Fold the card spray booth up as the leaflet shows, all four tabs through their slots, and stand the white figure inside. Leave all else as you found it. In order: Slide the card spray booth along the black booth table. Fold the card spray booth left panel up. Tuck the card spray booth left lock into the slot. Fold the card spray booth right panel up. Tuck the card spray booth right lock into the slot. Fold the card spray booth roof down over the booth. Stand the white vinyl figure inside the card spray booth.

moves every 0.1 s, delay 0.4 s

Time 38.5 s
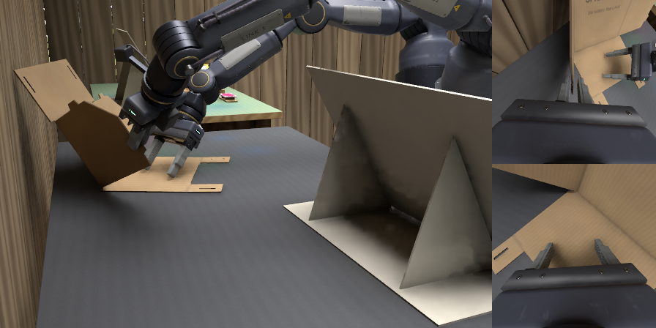C516 R450586526456575450425500566080e539500575 L449558480457576549556479580021e545480462

hold
hold
hold
hold
hold
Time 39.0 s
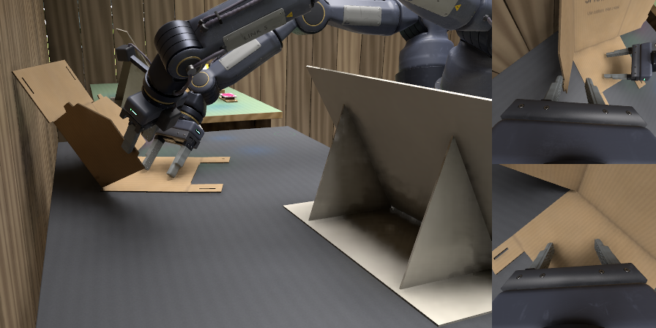C516 R450586526456575450425500566080e539500575 L449558480457576549555480581044e545480462

hold
hold
L500499503
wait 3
L496495501503499501500
R503507502 L490491501506498503500
L484486501509496505500
L480483502510495505500
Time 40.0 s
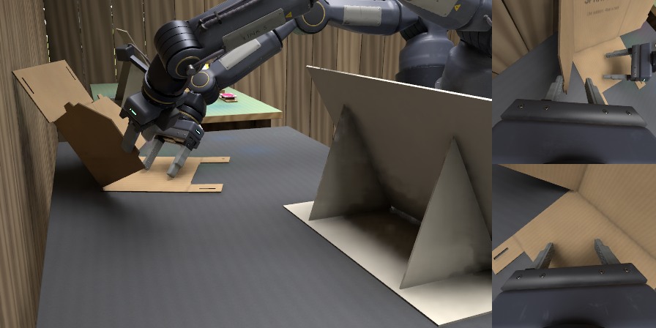C516 R450586526456575450425500566080e539500575 L449558481457576549555480581044e545480462

L481485502510495505500
L487489502507496504500
L493493501504498502500
hold
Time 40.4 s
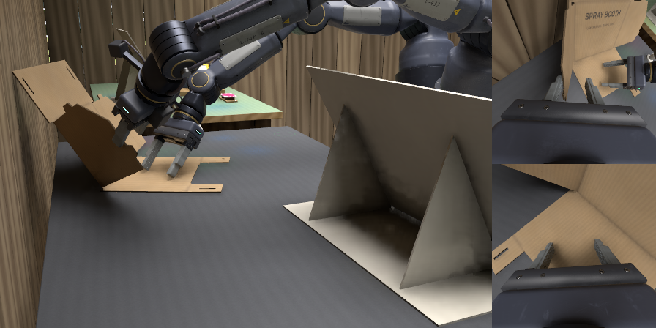C516 R450586526456575450425500566080e539500575 L444554481451569554553475581044e545483461

hold
L501500501500500500460
L501499501500500500460
L501499501500500500460
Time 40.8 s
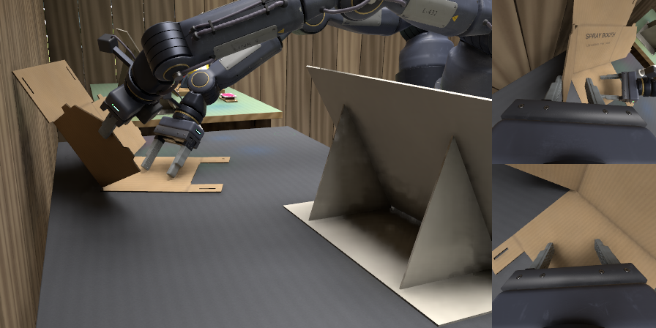C516 R450586526456575450425500566080e539500575 L438550481446562557551470581044e543488461

hold
L501499501500500501461
hold
hold
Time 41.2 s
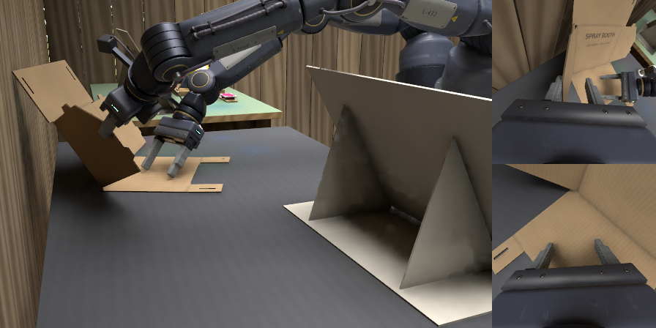C516 R450586526456575450425500566080e539500575 L438550481446562557551469580044e543489461

hold
hold
hold
L505500503498498500500
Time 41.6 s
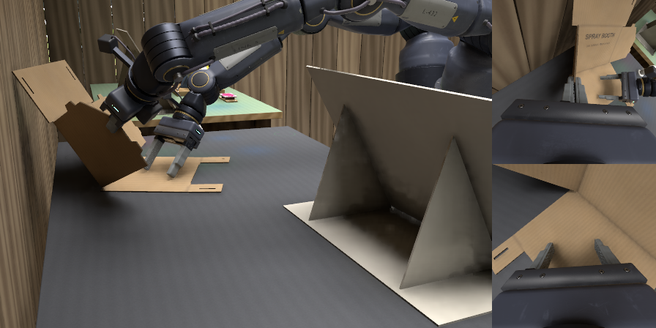C516 R450586526456575450425500566080e539500575 L438550481446561557551470580002e543488461

L510501507496496500500
L519504512492493500500
L527507516489491500500
L534513518487490499500
L536518517486491499500
L538525514487492498500
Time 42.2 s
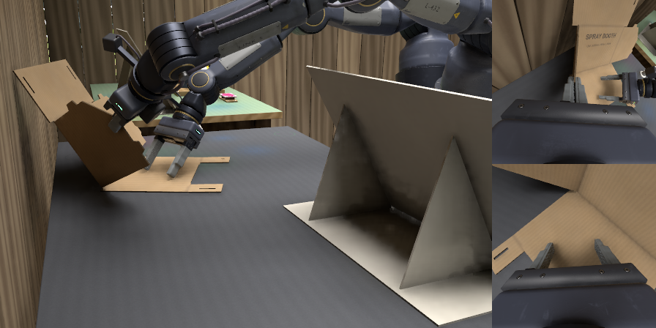C516 R450586526456575450425500566080e539500575 L440550482443562554549472583002e545484459

L536529513489492496500
L529526515492490495500
L523521520494486494500
L516514522497485494500
